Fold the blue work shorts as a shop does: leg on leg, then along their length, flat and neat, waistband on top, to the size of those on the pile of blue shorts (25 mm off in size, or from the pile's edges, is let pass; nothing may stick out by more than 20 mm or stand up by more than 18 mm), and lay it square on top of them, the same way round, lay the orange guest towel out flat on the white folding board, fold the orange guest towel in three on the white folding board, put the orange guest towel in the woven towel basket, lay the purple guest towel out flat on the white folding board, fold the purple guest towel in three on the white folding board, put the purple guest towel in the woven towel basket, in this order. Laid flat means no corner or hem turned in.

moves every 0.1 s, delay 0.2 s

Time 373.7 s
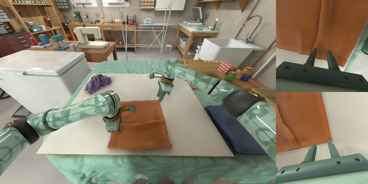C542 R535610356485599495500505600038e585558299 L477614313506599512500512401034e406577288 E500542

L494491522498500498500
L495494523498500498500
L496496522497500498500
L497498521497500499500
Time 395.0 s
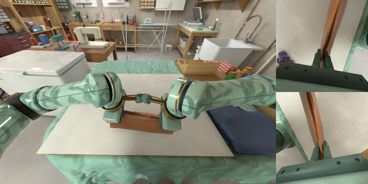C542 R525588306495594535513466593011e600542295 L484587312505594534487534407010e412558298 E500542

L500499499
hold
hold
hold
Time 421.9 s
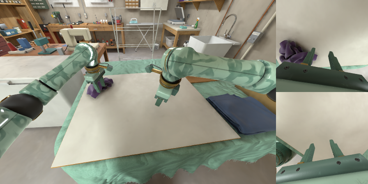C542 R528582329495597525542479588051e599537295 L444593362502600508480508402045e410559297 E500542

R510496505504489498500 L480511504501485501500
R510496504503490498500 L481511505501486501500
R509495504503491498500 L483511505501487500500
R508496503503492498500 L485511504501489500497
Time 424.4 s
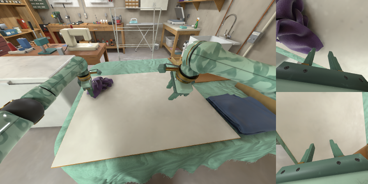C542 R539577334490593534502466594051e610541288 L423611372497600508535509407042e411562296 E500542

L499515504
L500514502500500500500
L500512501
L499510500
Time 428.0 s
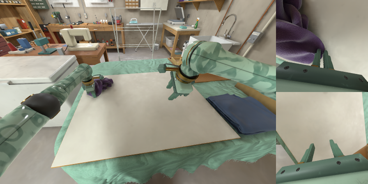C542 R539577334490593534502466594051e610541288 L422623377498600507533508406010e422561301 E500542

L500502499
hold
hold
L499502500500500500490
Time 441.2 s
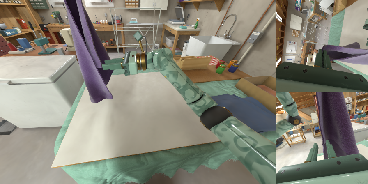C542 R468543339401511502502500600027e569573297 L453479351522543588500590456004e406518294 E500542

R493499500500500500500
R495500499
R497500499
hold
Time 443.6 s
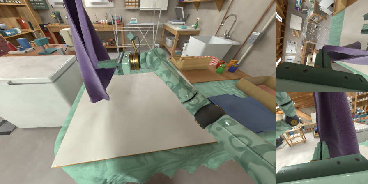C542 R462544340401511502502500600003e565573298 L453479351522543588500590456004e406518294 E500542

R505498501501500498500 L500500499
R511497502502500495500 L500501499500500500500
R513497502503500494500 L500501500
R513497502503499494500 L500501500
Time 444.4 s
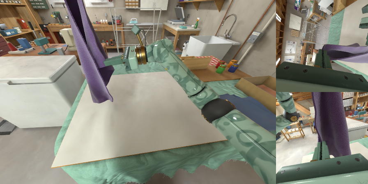C542 R469542342402521502501495600003e570567300 L453480351523544587500589455004e406518294 E500542

R514495503504500493500 L499501500
R514495504505500492500 L499502500499501499500
R515494504506500492500 L499502500
R515493504506501492500 L498502500499501499500
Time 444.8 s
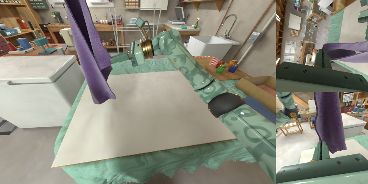C542 R475540343405531503500491600003e574561301 L452481352523544587500589454004e405519294 E500542

R515493504506501492500 L499502500
R516492504506501492500 L498501500499500499500
R516492504505500492500 L498501500
R515492504505500492500 L498502499500501499500
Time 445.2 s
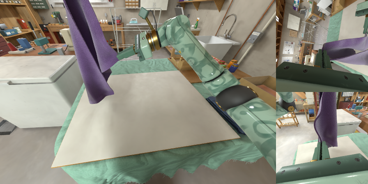C542 R482537346410542507499482598003e578554302 L451482352524546586501588453004e404520294 E500542

R514491504506501492500 L498502500500501499500
R512491503506501492500 L497502501499501499500
R512491503507501492500 L498503500499501499500
R512490504507502493500 L498503500499501499500
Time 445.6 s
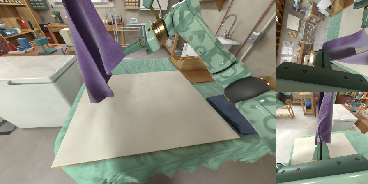C542 R489534348415552512497474597003e581547302 L450483353526546585502588452004e404521294 E500542

R512489505507503493500 L498502500499501499500
R512489505508503492500 L497502500499501498500
R511489505508503492500 L497503501499501498500
R510489505508503493500 L497503501499501499500
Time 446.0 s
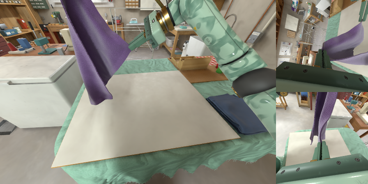C542 R494529350422560520497464593003e582540302 L449485353528547584502587450004e403522293 E500542

R510488505508502493500 L498503500498501499500
R509488505508502492500 L498503500
R508488504508503492500 L497503501499501499500
R507487504507503493500 L497503501499501499500
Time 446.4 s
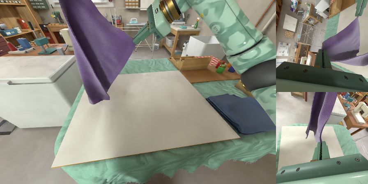C542 R499524352430565531496453588003e583533301 L448486354530549582503585448004e402524293 E500542

R507486505507503494500 L498502500499501499500
R507487504508504494500 L498502500499501499500
R506487504508504495500 L498502501
R506485505507504495500 L498502501499500498500
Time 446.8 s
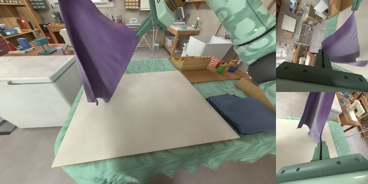C542 R502520355438568540494446584003e583527301 L447488354532549581504585447004e401525293 E500542

R506486505507504495500 L498502501
R505486504508504495500 L497502500499501499500
R504485504508504495500 L498502500
R503485504507504495500 L498502500499501499500
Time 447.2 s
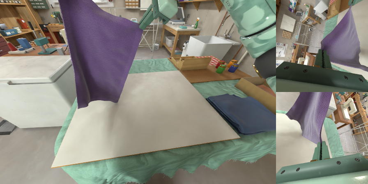C542 R505514357447567551494437578003e582521300 L446489355534550580505584446004e400526293 E500542

R503486504507504494500 L498502501
R503487504507504495500 L499501501500500499500
R502486503507505496500 L499501500500500499500
R502486503506505497500 L499501500499501499500
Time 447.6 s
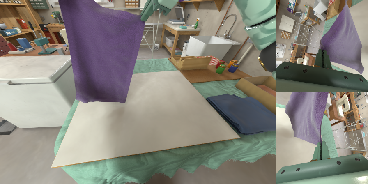C542 R506507359457565562493428570003e581516299 L445490356535550579506583444004e400527293 E500542

R501487503505504497500 L499501500
R501488503504503497500 L499502500
R501487503504504497500 L499502501500500499500
R500487503505504497500 L499501500
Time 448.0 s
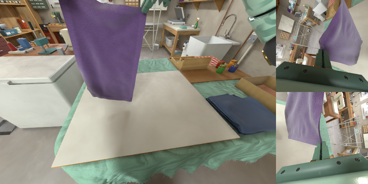C542 R507501361464562570493423564003e578512298 L445491356537551578506582444004e400528293 E500542

R500487503505504497500 L499501500
R501488503505504497500 L499501500499500500500
R501488503505504498500 L499500500499500499500
R500488502504503498500 L499500500e502503502
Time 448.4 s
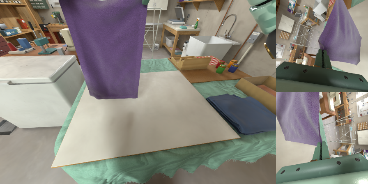C542 R507496363471559575493420560003e575508297 L444492357537550578507582444004e399529293 E500542

R500493501503502498500
hold
hold
hold
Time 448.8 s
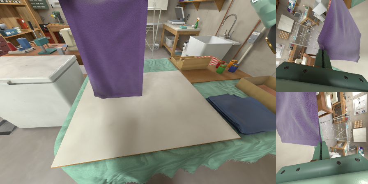C542 R507492364476555580493417555003e573506296 L444492357538551578507582443004e400529293 E500542

R500499499
hold
hold
hold
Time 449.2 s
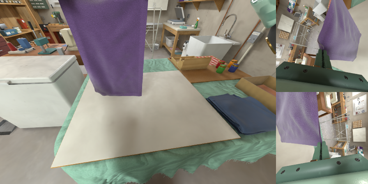C542 R507492364477555580493417555003e573506296 L444492357538551578507582443004e400529293 E500542

hold
B500497501
B501487506
B502473514
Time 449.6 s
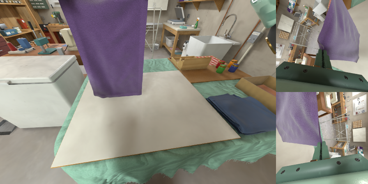C542 R507492364477555580493417555003e573506296 L444492357538551578507582443004e400529293 E500542

B504459521
B505449525
B505445527
B505446527
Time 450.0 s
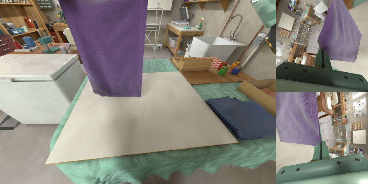C542 R507492364477555580493417555003e571506295 L444492357538551578507582443004e398529294 E500542

B505450525
B504458521
L500500500 B503471514
B502486507
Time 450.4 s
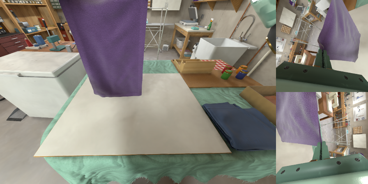C542 R507492364476555580493417555003e572506296 L444492357537551578507582443004e400529293 E500542

hold
hold
R499499498500500500500
hold
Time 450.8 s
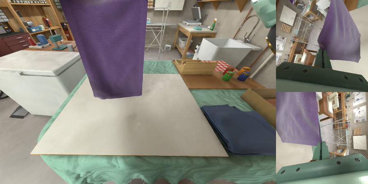C542 R507492364476555580493417555003e573506296 L444492357538551578507582443004e400529293 E500542

hold
hold
hold
hold
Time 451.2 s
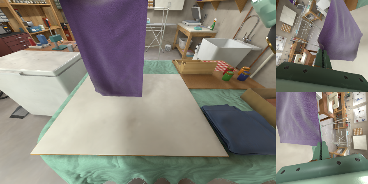C542 R507492364476555580493417555003e572505296 L444492357538551578507582443004e400529293 E500542

hold
hold
hold
hold
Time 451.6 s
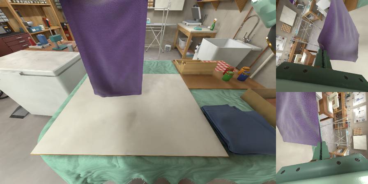C542 R507492364476555580493417555003e572506296 L444492357538551578507582443004e400529293 E500542

hold
hold
hold
hold
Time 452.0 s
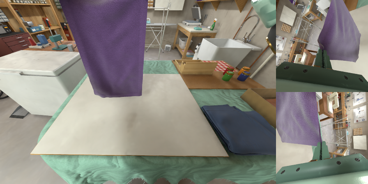C542 R507492364476555580493417555003e573505296 L444492357538551578507582443004e400529293 E500542

hold
hold
hold
hold
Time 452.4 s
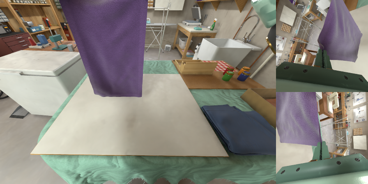C542 R507492364476555580493417555003e573505296 L444492357538551578507582443004e400529293 E500542

hold
hold
hold
hold
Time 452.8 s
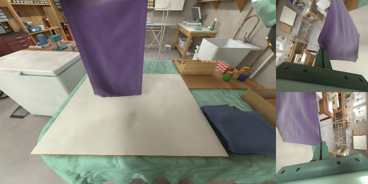C542 R507492364476555580493417555003e573505296 L444492357538551578507582443004e400529293 E500542

hold
hold
hold
hold
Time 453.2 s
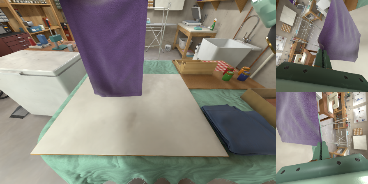C542 R507492364476555580493417555003e573505296 L444492357538551578507582443004e400529293 E500542

hold
hold
hold
hold
